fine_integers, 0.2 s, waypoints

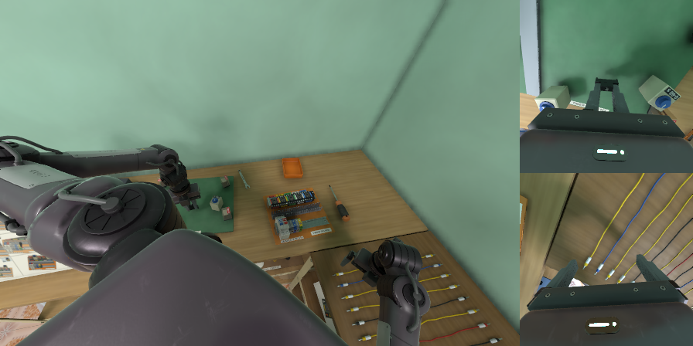R 432 -102 59, 0 0 -100, 0 -100 0, 110. L 195 534 65, 0 0 -100, 88 -48 0, 21. Base. Head 43 48. Camera 111 58 714, 49 45 -75, 68 -73 0
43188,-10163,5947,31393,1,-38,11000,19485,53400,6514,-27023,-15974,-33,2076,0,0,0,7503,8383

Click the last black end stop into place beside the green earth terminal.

43136,-10217,5956,31397,0,-26,11000,19548,53066,11325,-26956,-16094,-15,0,4,-6,0,7501,8383
